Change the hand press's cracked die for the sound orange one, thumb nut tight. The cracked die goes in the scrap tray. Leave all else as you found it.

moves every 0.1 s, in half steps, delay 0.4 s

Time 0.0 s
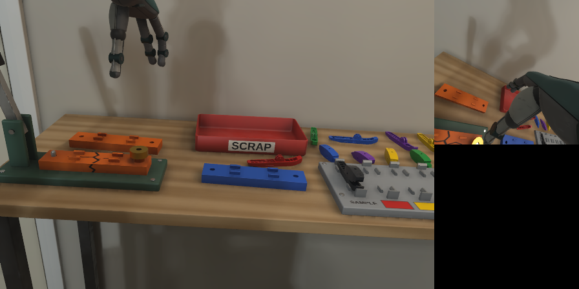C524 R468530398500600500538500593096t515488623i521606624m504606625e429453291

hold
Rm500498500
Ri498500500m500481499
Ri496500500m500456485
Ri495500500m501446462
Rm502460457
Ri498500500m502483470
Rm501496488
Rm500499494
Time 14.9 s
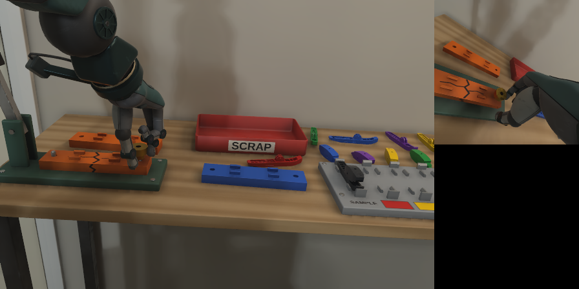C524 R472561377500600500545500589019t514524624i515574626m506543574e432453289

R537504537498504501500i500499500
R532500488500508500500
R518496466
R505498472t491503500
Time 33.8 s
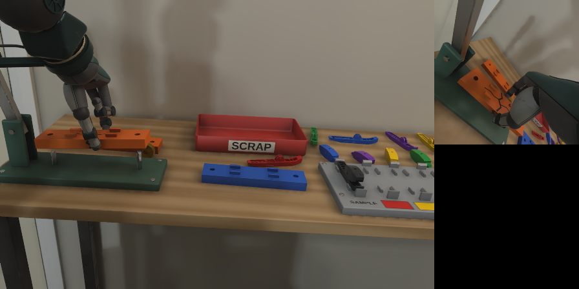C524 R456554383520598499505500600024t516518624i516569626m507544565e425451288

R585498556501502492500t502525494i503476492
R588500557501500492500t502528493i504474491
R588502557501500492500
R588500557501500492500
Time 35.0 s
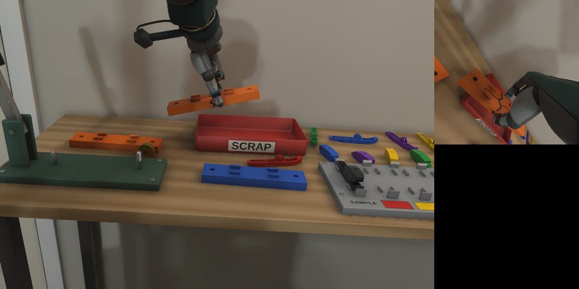C524 R505546416537593498504500600023t515518624i516569625m507545563e445474311

R512518508
R504506502502500499500
hold
hold
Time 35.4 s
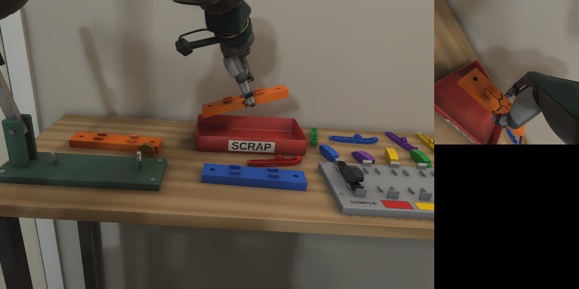C524 R519550425541591498503501600023t515518624i516569625m507545563e454496320

R498498501
hold
R498506501
R498524501
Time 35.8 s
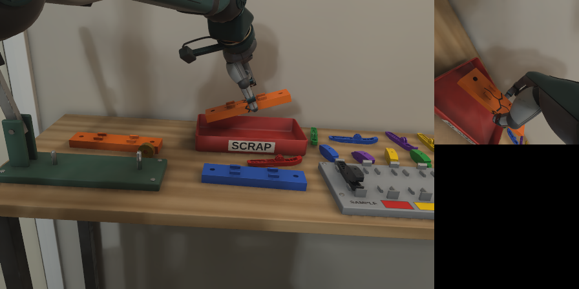C524 R520551425542591499503500600023t515518624i516569625m507545563e455499321

R498544501
R498558501
R497560503500498500500
R496556501
R498542501
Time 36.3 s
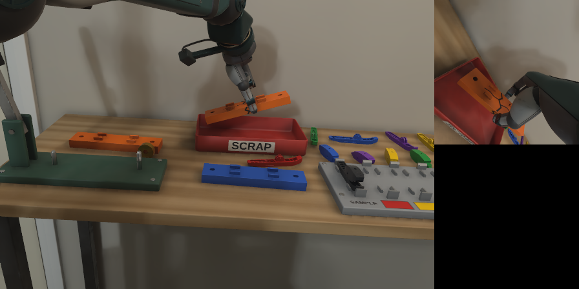C524 R520553426542591499503500600023t515518624i516569625m507545563e455500321

R500526500
R500516500
Rt502522495i502480494
Rt502517497i502485496
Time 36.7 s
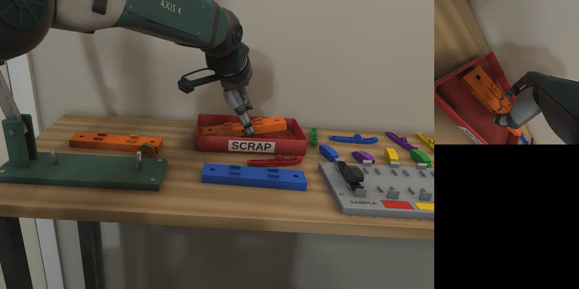C524 R519566426542591499502500600023t515518624i516569625m507545563e455503322

Ri502485496
hold
Rt501510498i501490498
R502500499t500502500i500498500
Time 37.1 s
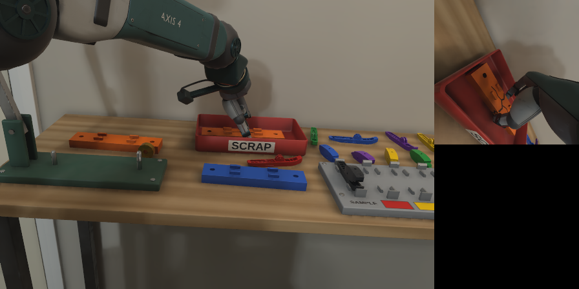C524 R519569426542591499502500600024t515518624i515569625m507545563e455505323

R502498499t500498500i500502500
R502496499t500497500i500504500
R500488500t500493500i500509500m500500502
R500470500503504503500t500493500i500511500m500499506
R496450498504508507500t500498500i500507500m500498507
